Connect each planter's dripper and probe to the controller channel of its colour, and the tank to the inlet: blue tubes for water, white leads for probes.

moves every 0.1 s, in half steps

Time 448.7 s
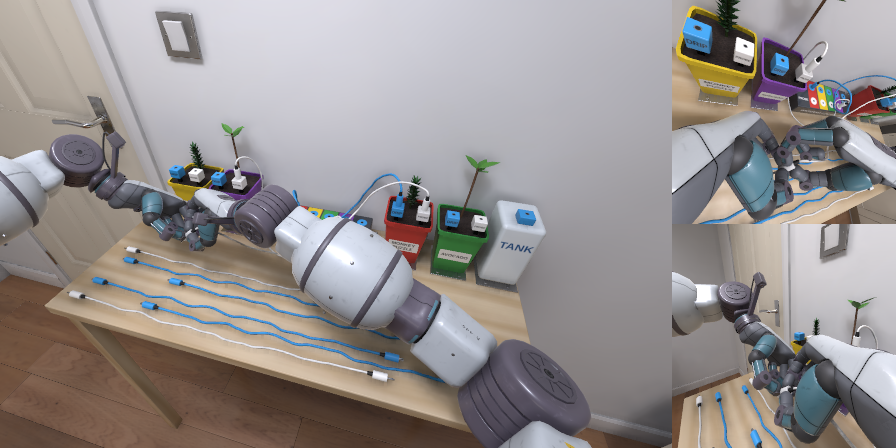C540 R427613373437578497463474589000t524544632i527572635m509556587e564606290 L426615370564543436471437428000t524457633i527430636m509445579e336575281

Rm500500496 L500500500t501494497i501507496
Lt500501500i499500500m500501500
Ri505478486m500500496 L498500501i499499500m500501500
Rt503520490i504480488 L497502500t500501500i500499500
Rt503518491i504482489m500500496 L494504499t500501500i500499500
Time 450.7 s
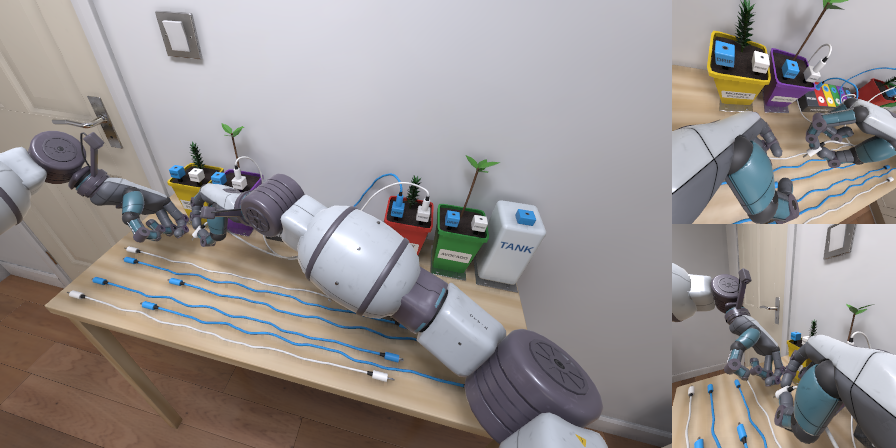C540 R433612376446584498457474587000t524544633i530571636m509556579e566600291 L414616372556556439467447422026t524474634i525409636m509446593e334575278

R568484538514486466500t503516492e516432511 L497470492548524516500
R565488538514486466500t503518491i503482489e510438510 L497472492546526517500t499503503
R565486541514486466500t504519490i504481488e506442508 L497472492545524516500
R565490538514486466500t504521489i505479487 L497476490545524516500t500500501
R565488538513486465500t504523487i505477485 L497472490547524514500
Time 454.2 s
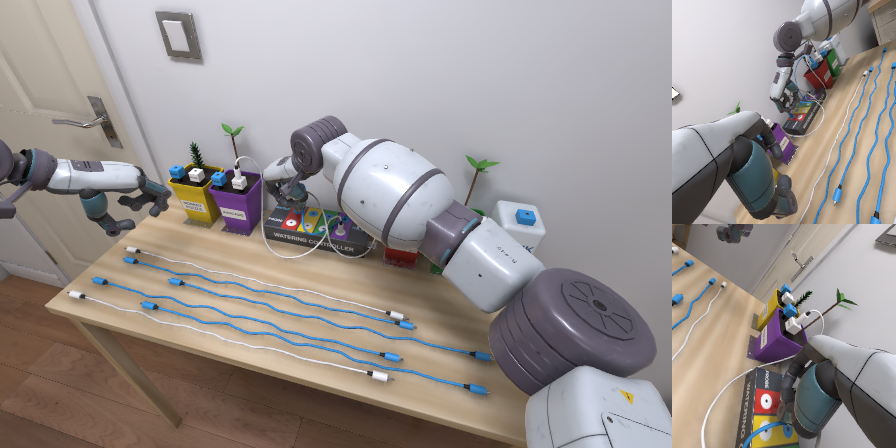C540 R477615405510598519423496563000t523550632i529563634m509556579e566576295 L409600369509598519424518438015t524467633i526417635m509446593e319569253

Lt500500499i500501500
Lt500503500i500501500
R500496500 Lt501498499i501505498m500500498
R502490499 Lt500498501i500500501m500499500
R502484499 Lt500497499i500503499m500500499
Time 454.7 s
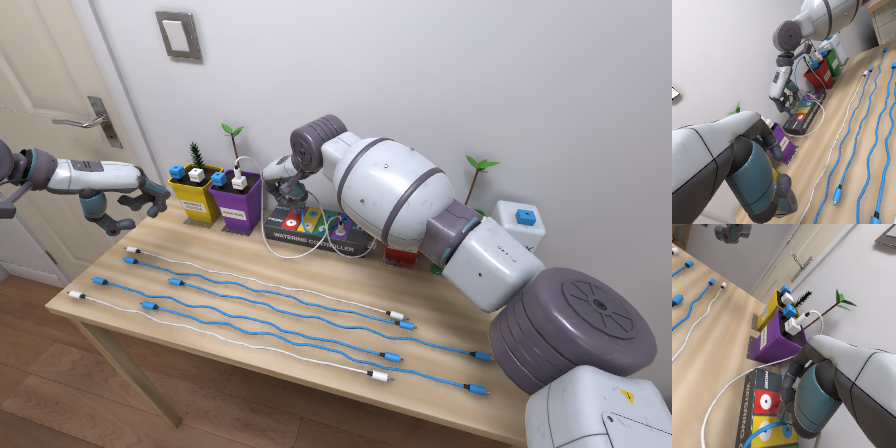C540 R477614405510598519423496563000t523550632i529563634m509556579e566575295 L409600369509598519424518438012t525466632i526421634m509446592e319569253

R502478499 Lt500499501i500497501m500500501
R502476499 Li500498500
R502474496
R502476496
R503474498
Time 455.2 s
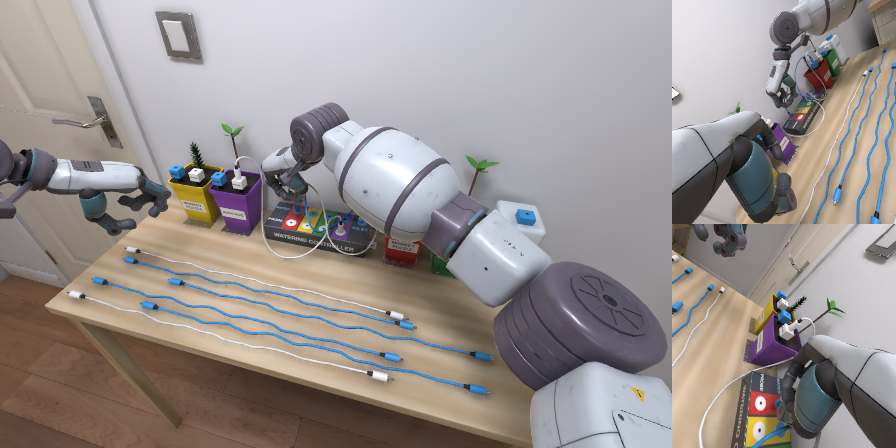C540 R477608404510598519423496563000t523550632i529563634m509556579e567573295 L409600369509598519424519438012t524465633i526418635m509446593e319569253

R502478499
R502482499
R499490498
hold
hold
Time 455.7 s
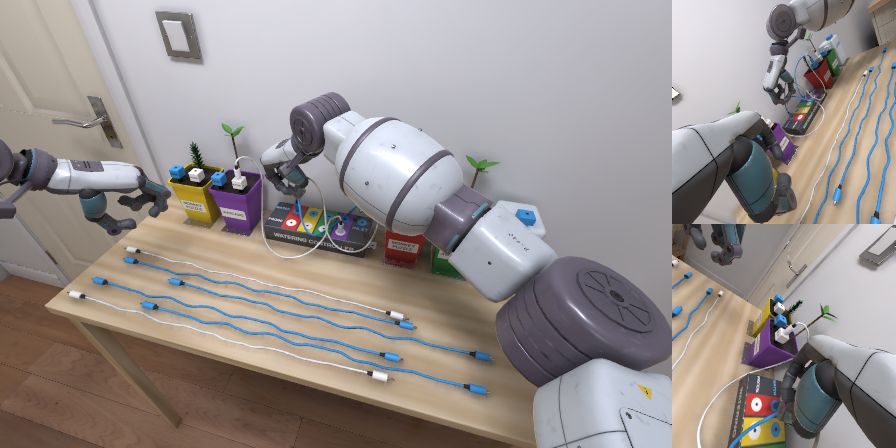C540 R477604404510598519423496563000t523550632i529563634m509556579e567571295 L409600369509598519424519438012t524465633i526418635m509446593e319569253

hold
R498482497 L495502504498500501500
R493464491e500476500 L489504509496498501500
R476456476e502470499 L483508511496498501500
R462464461e502474499 L479510512496498501500
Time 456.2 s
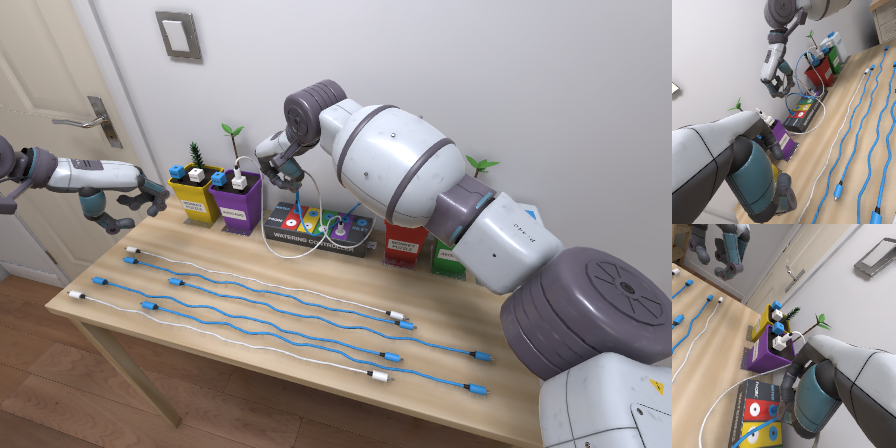C540 R474598400510598519423495563000t523550632i529563634m509556579e567567295 L407601370508598516424517437012t524465633i526418635m509446593e320569254

R451478450 L478510514494496502500
R447490448 L477510516494496502500
R442506451498506501500 L478510517495496504500
R440514455497510502500 L478512514495498504500
R437526465494518505500e476500506 L478510514492498503500
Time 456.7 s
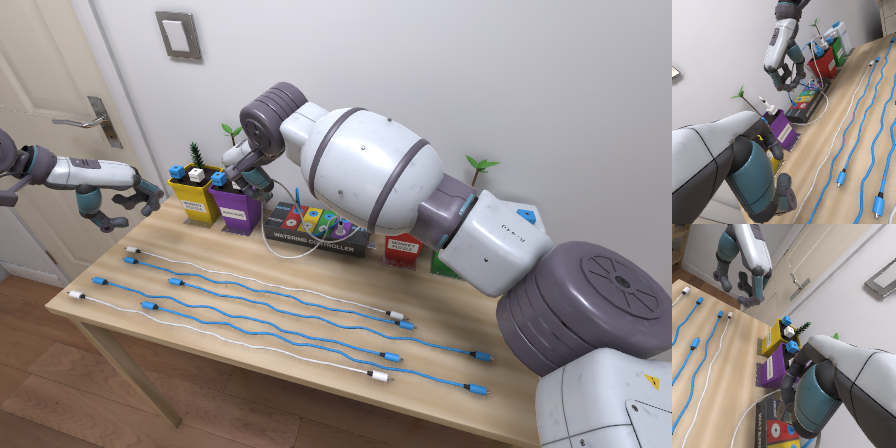C540 R460598388510598518426495567000t523550632i529563634m509556579e565566296 L401604374505599512426512434012t524465633i526418635m509446593e321570256

R439534474492522506500 L478510514492498503500
R442542484492526506500 L478510517494496502500
R448546492493530508500 L478512517495496504500
R451548495493530508500 L477512516495496504500
R452548497493530508500 L478510514495498504500
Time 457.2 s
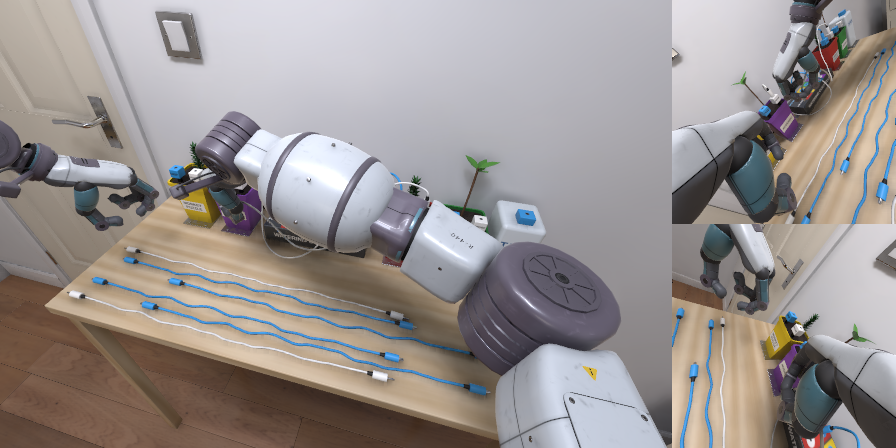C540 R446609385507599509445496583000t523550632i529563634m509556579e556569298 L395607378503600506427506431012t524465633i526418635m509446593e322570259

R452548497493530508500e455506507 L478510514494496502500
R452546497493530508500e452484507 L478510514494496502500
R455546497493530508500e452488507 L477510516494496502500
R456544496493530508500e449506507 L478508514495498504500
R466538496495524504500 L484508512495498504500
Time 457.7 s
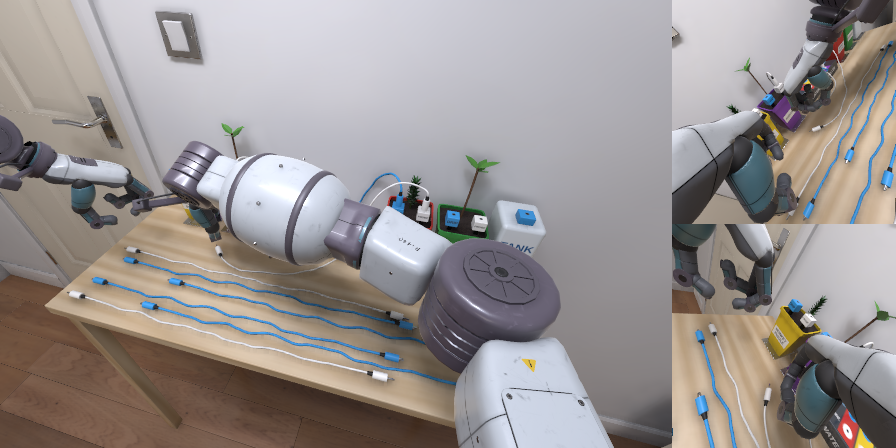C540 R434621384501600501469500595000t523551632i529563634m509556579e543569300 L389609381500600501429501429012t524465633i526418635m509446593e324571262

R477522500497514502500t504520488i503482488 L492504509
R489510499498506501500 L497502502
Rt504518489i503484489m500500499
Rt503513492i502488492m500501497
Rt503510494i502492495 L500500500
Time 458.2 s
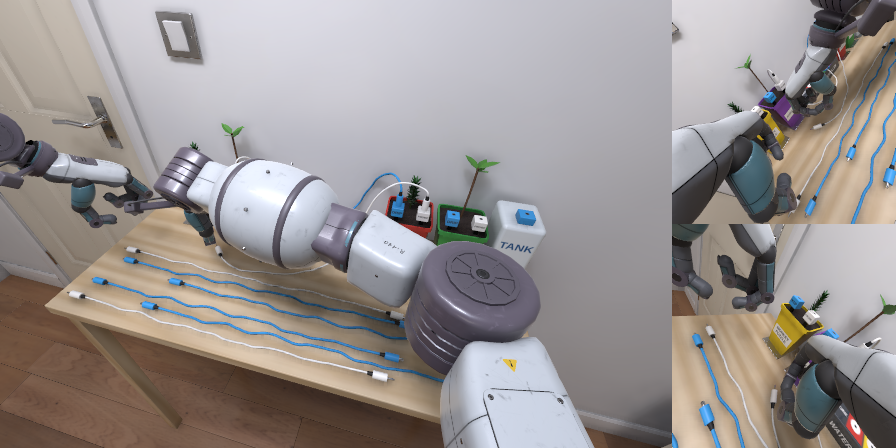C540 R432623383500600500473500596000t523551632i529563634m509556577e539571300 L388609382500600501429500429012t524465633i526418635m509446593e324571263

R500500500t502506496i502495497m500501497
Rt501502498i500499499m500501497
R514490492501500504500t500500498i497501499m500500499 L512504503500502500500
R538472481500498513500t500492500i498508501m500498506 L535508506500506500500t500497499i500503499m500500499
R569450469499494521500t500484502i499517502m500498511e615504484 L564514511500510500500t500499500i500501500m500500501
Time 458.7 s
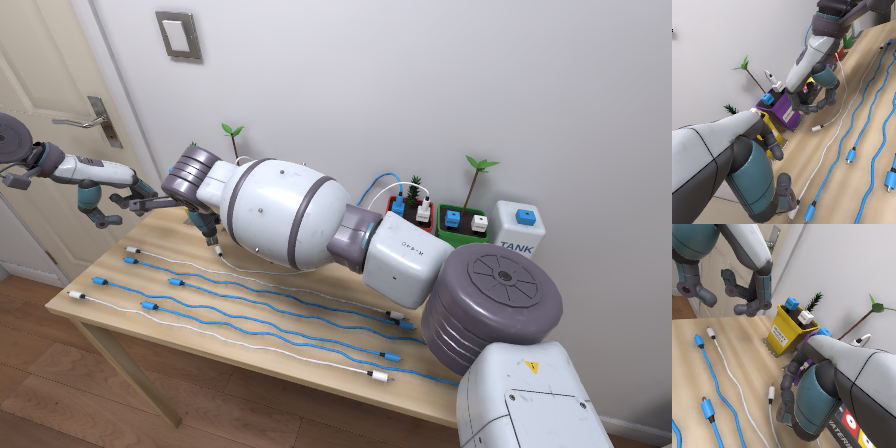C540 R436619381495600500472499596000t523546632i530568634m509556577e545571299 L392611383500600501428500431011t524464633i526419635m509446592e325571264

R594434457498492530500t500482503i499520502m500498516e646506473 L588518512500514500500t500498499i500502499m499500500
R605424449496492534500t500488501i498514501e659512460 L601522515500516500500t500495498i501505498m500500497
R609422445495492536500t500496500i498505500m500500507e656522450 L601524515500518500500t500491497i501508497m500501496
R607422445495492536500i498500500m500500503e647526441 L599526517500518500500m500500496
R608422446495490536500e636528434 L596530516500516500500t499504502i499496502m500500503e543508555
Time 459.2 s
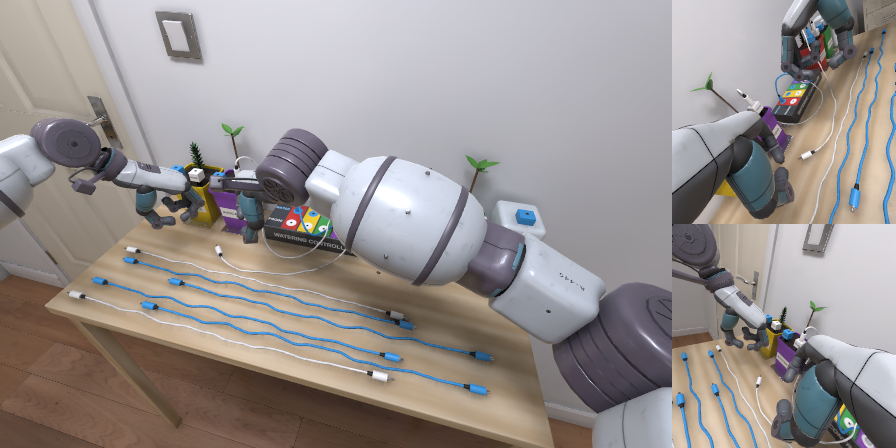C540 R461600368467594498468491594016t523532634i527584636m509554592e583574289 L417617387500600500418500442000t525456630i527427632m508446589e333574278

R607422445494490535500t501501500i499499500e623532430 L588544515500514500500t500507503i499494503m500500503
R608422446494490535500e612532426 L572558515500512500500m500500503
R594432452495492532500i499499500e596528431 L548568513500508500500m500499501
R576446464495492526500t500501500e571524442 L523564510t500501500
R546466477498494517500e543516464 L504546505
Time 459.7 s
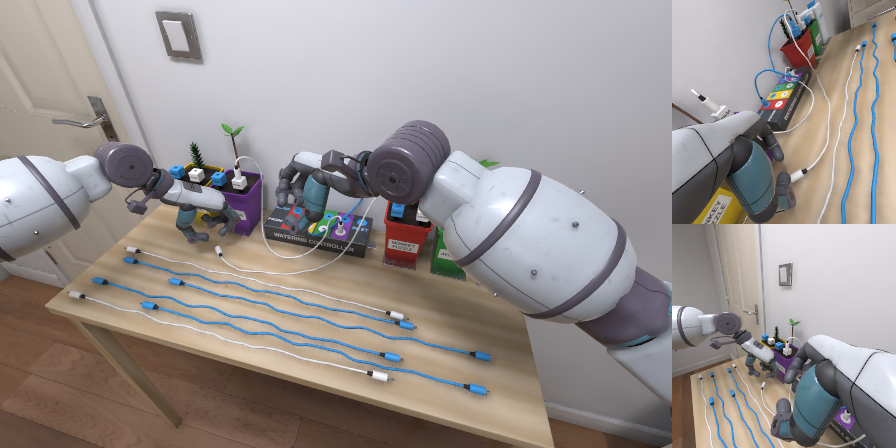C540 R483583356445583493464484592015t524533634i526583636m509554592e609581272 L431631390499600500414499448010t524463633i526421635m509445592e342578287

R520482490t500501500i500499500
Rt500501500 L497504500
R499498498498500501500
hold
hold
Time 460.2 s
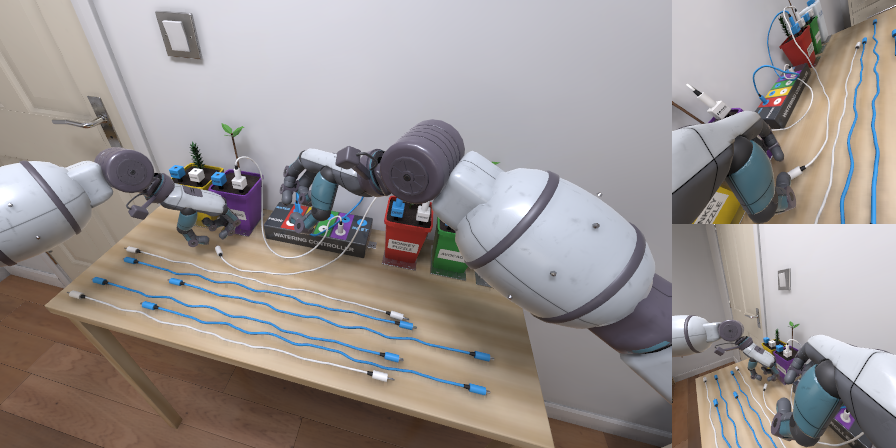C540 R484582355443582492464484592013t524534634i526582636m509554592e611582270 L431632390500600500414500448010t524463633i526421635m509445593e341579287

L501516502500504500500
L501532504500508500500
L502544506500508500500
L502540506
L502530503
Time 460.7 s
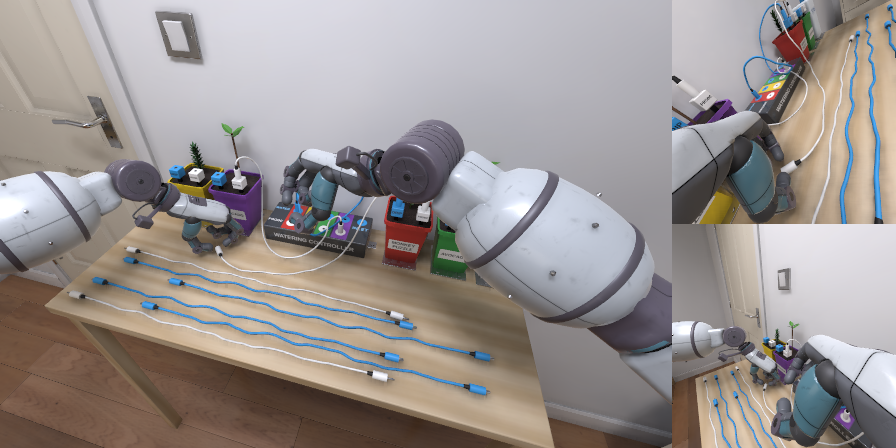C540 R484582355443582492464484592013t524534634i526582636m509554592e611582270 L431640391500600500412500452010t524463633i526421635m509445593e343582288

R500500500 L501518502
hold
L500502500
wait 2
R491500502 Lt500496500i500503500
R481502505 Lt500495500i500505500
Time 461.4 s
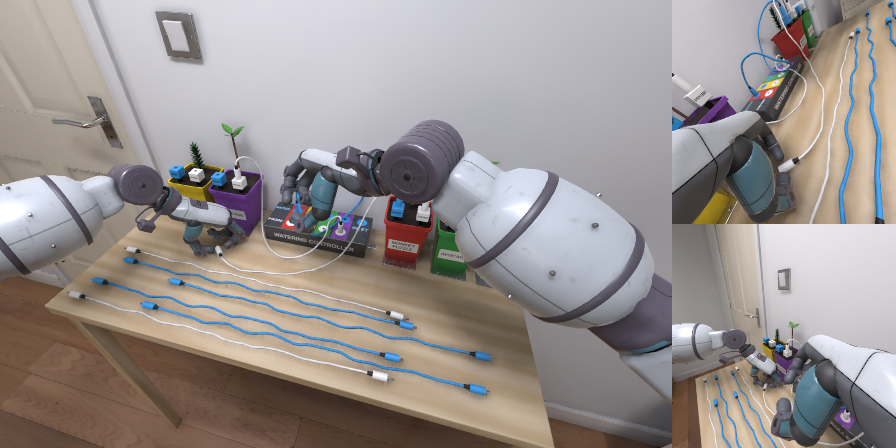C540 R484582355443582492464484592013t524534634i526582636m509554592e611582270 L431642391500600500412500452009t524463633i526421635m509445593e343583288

R471504508 Lt500495500
R466504511 Li501505500
R464504513 Lt500498500i501505500
R463502511500500500500 Lt500498500i501505500
R465502510 Lt500502500i499500500
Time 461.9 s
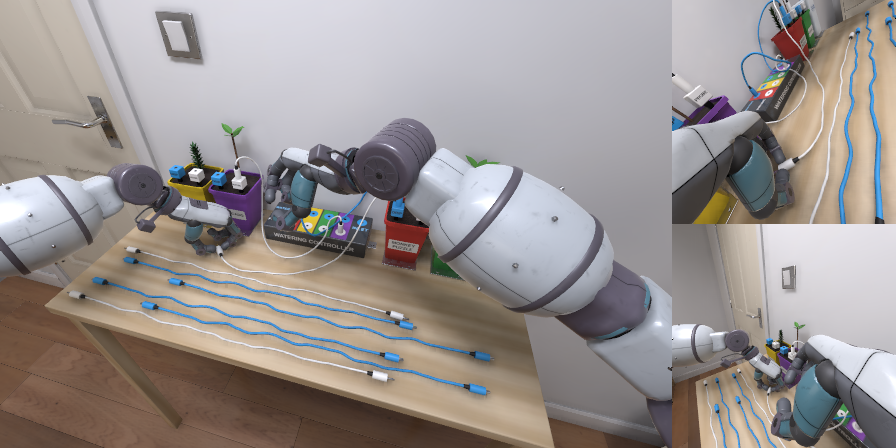C540 R476583358443582492464484592013t524534634i526582636m509554592e605582275 L431642391500600500412500452001t524458633i527428636m509445593e343583288

R463502511 Lt501495497i501505497m500500498
R463504511e474494518 Lt501489494i502510494m500501496
R463504511e474492518 L500496500t502484492i503515492
R465504510 L499468496499500498500m500500496
R463506511 L500440490493496498500t502485493i503515492m500500496e496480498
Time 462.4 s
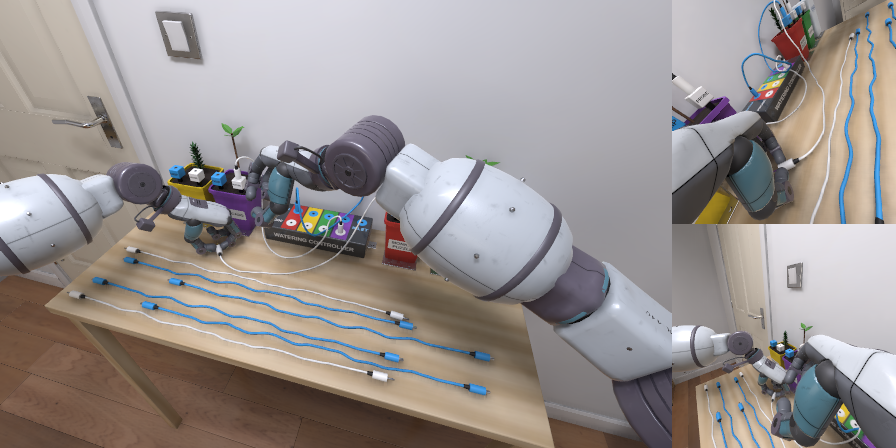C540 R466584361443582492464484592013t524534634i526582636m509554592e598581280 L431640390500600500412500452000t524456632i527429635m509446588e343582288

R463502511 L505428484478484494500m500500496e502472506
R463500511 L512442476462474494500t502485493i501515491m500500496e510476513
R465504510 L513460472453468491500m500500496e515482519
R463504511 L513470475451466492500
R463508511 L510476474451466492500t506485492i493511493m500500496
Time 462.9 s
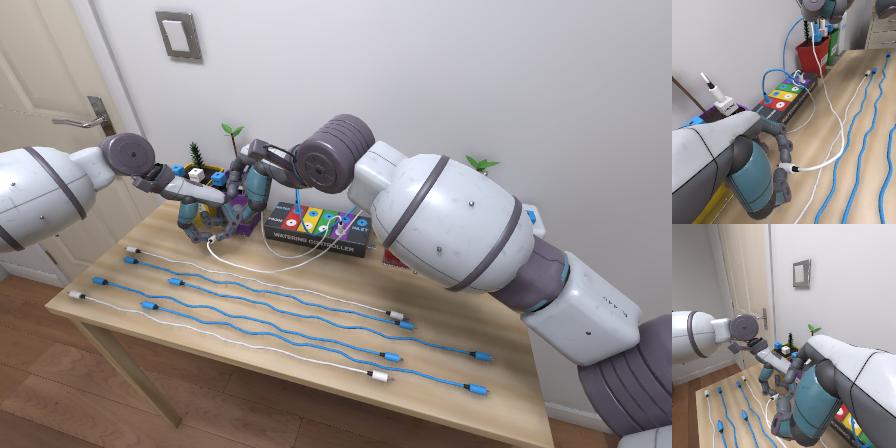C540 R457585364443582492464484592013t524534634i526582636m509554592e590581285 L434626383509595471424488436000t521455632i537433634m509446582e345577291

R463508511 L510480474453466491500
R466514509 L512480473453466491500
R469518509 L511482471453466491500t507485492i494513491m500498499
R475526507e479508509 L512482470453466491500
R479530506e486508505 L509484470451466490500
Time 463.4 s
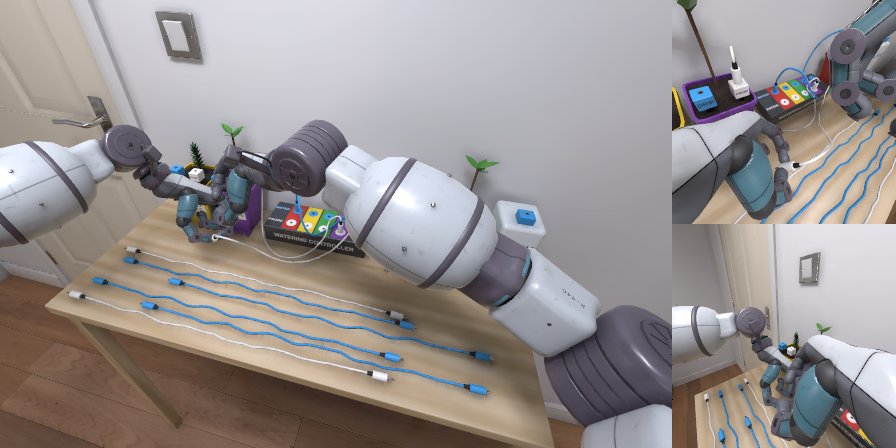C540 R449588366443582492464484592013t524534634i526582636m509554592e583583288 L437621375529575440444463426000t523456633i533431635m509444579e346577292

R485534504e491512502 L511482469451466490500
R487536503 L509484470453466491500
R491532502 L509484473458470492500
R493534501 L507490477465476494500t506484492
R495548506 L503494485479486496500
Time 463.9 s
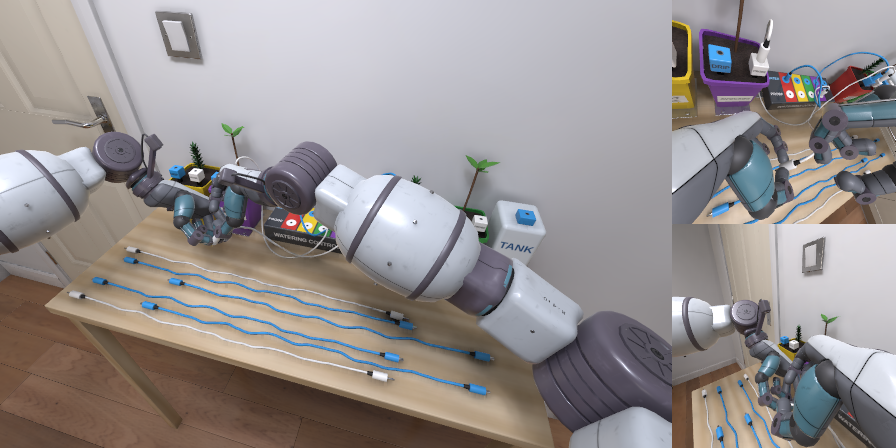C540 R446597367443582492464484592013t524534634i526582636m509554592e581587288 L441615367552546428460439432000t525456633i533431635m509444579e343577289

R495564509
R496566511e495532496 L500500500
R496550508 L501500502
R498526504
R499510498m499500501
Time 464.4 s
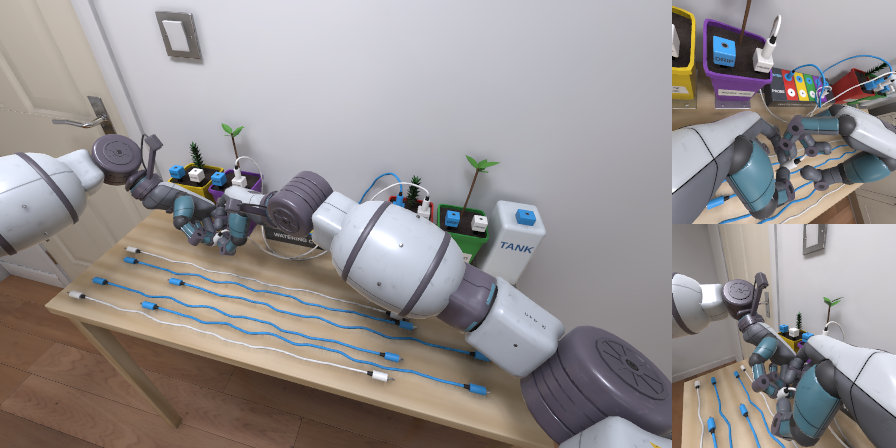C540 R445610369443582492464484592013t524534634i526582636m509554592e580594288 L441615366554543428461437433000t526456633i533431635m509444579e343578288

hold
hold
hold
hold
Rm500501502
Lt506484491i498515490
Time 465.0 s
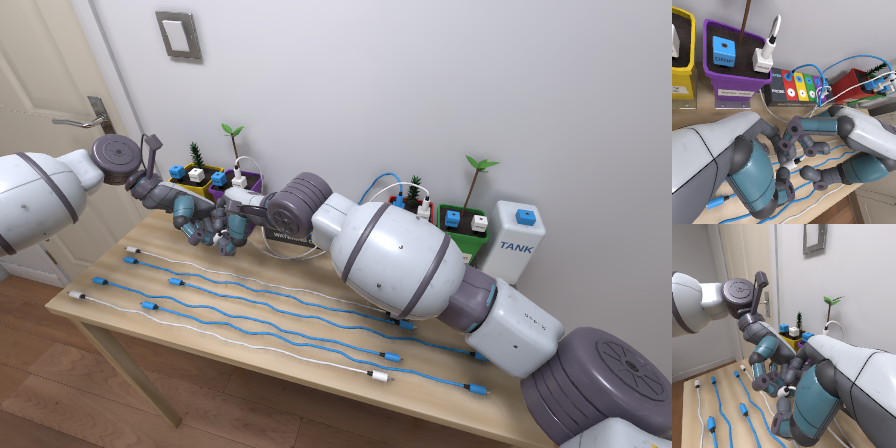C540 R445610369443582492464484592013t524535634i526582636m508554593e580594287 L441615366554543428461437433000t526456633i532431635m509444579e343578289

R497502500500500497500t500502500i500497500m500500501
R493506501504502489500t500505500i501494500
R487508500509502483500 Lt505483492i501514492
R486510498511504479500i501494500
R487510500508504481500i501494500 Lt503483492i502513493
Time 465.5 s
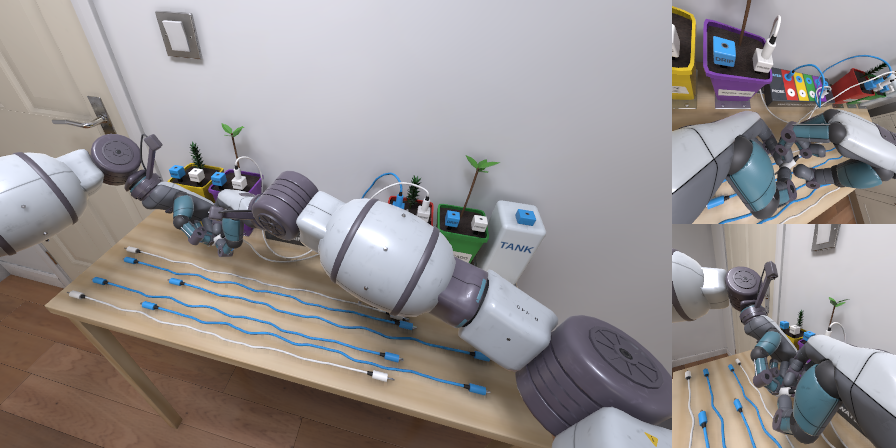C540 R443612369453588498464483592005t524539634i527575636m508554593e578590289 L441615366554543428461437433000t528457633i527430635m509444579e343578288

R492506499506502488500i500494500
Rt500502500i501494500
Rt500504500i500499500
Rt500505499i500500499
R496502498t500501500
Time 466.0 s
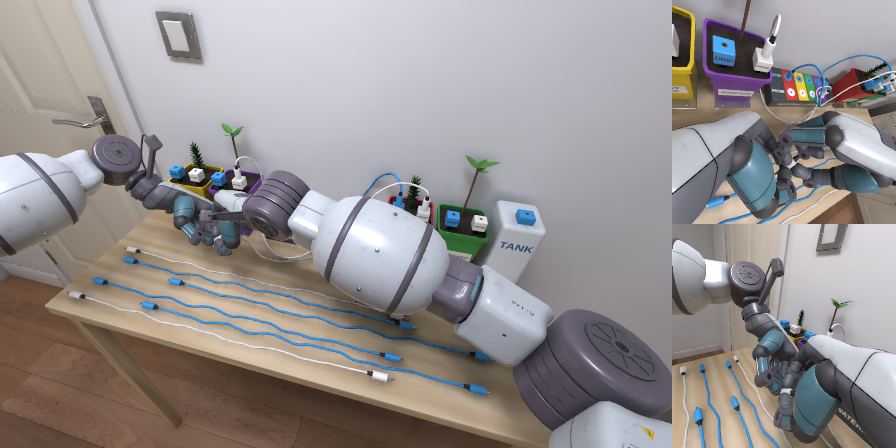C540 R443612369456590500464483592000t524543634i527572636m508554593e577588290 L441615366554543428461437433000t528456633i527430635m509444579e343578288

Rt500505497i501492496m500500499
Rt502514493i503483492m501500497
Rt503522488i505477486m501500496
Rt503522487i505477485m500500496
Rt503523487i505476484m500500496
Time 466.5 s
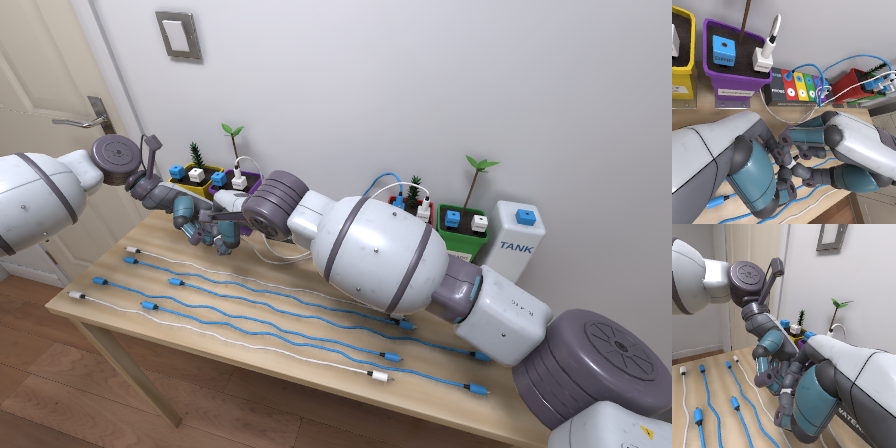C540 R443612369456590500464483592000t524543633i527571636m509554588e576588290 L441615366554543428461437433000t528457633i527430635m509444579e343578288

Rm500500496
Rm500500496
Rm500500496 Lt501490495i502508496
Lt500499500i500501500
Rm500500496 L498500501t500501500i500499500
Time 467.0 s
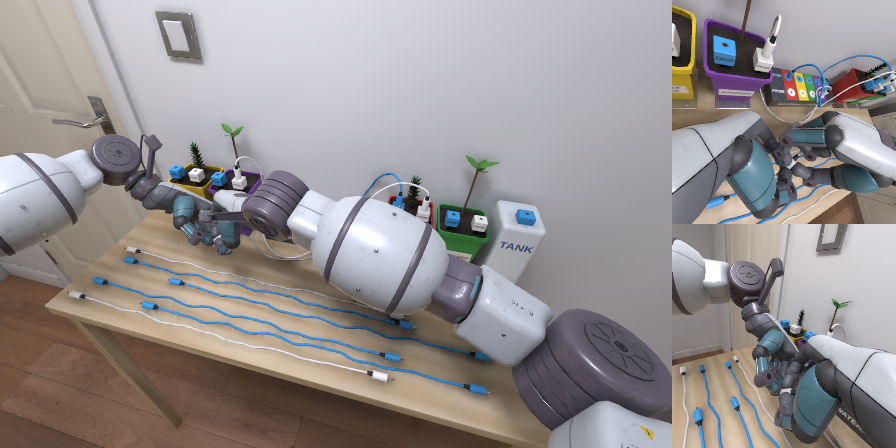C540 R443612369456590500464483592000t524543633i528570637m509554582e576588290 L441615366554543428461437433001t528458634i527430636m509444579e343578288

L498502501
L497504500t500501499i500499499
Rt503520489i504479486m500501498 L494508499
Rt503516492i503482489m500501497 L487514500t500504499i499496500
Rt502512494i502486491 L475520504t498508499i499491500m500501506
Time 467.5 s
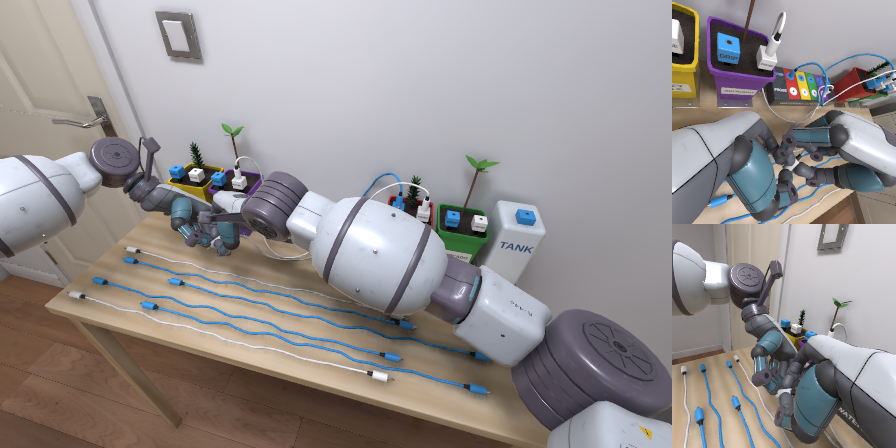C540 R443613369456590500464483592000t524543633i527570637m509555578e576589290 L439617366554544428461437433005t528461633i527427635m509444579e342578288

Rt502511495i502487493m500501498 L466520509t497510501i499491500m500502509e495500494
Rm500501500 L461514515t497505500i499493500m500502509e496498495
L468508515t498500500m500500507e499500498
L483504508m500500505e500502500
L495502504t499498500m500500504e501498502
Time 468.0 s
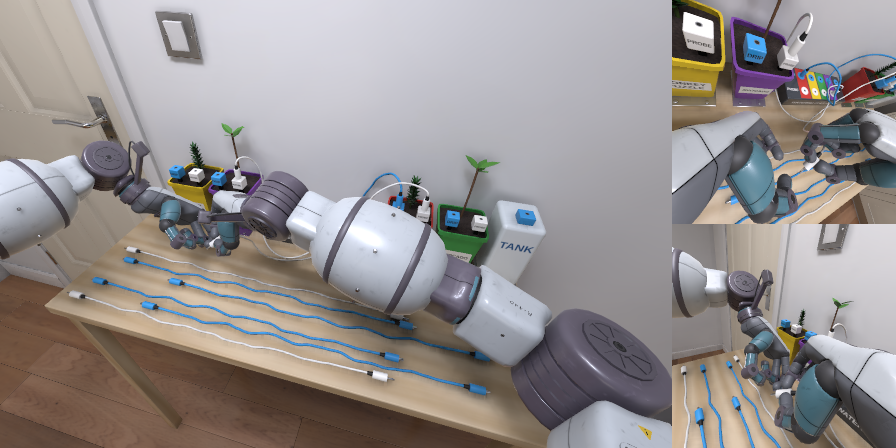C540 R443613369456590500464483592000t524543633i527570637m509556577e576589290 L432620369554543428461437433014t525466633i526418635m509446591e342579287

hold
hold
R510498510504498492500 L494492499510504503500t500502500i500498500
R519494521509494483500 L489484499522510506500t500505500i499495500
R530488532516490472500e496448508 L480474498536516510500t500509501i499491500
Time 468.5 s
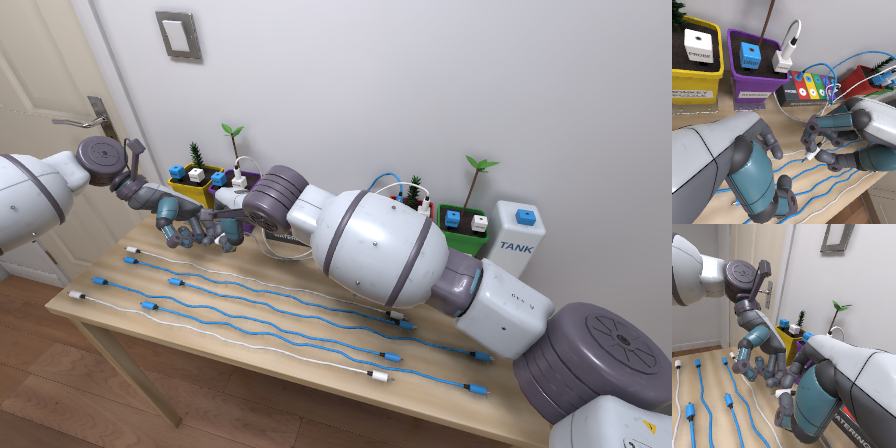C540 R445612372463593502460482590000t524543633i527570637m509556577e576586291 L430618369550552430459443429018t524469633i525415635m509446593e341577286

R535488536520486467500e496442508 L479470496544520511500t499510503i498490503
R541486539521486466500e498440507 L476466496547520512500t498510506i498490506
R539488538521486466500t502513494i503485491m500500501 L476470496547520512500
R539488540523486464500 L476470496547520512500
R538490539523486464500t502511495i503487492 L475470494547522512500t500501502
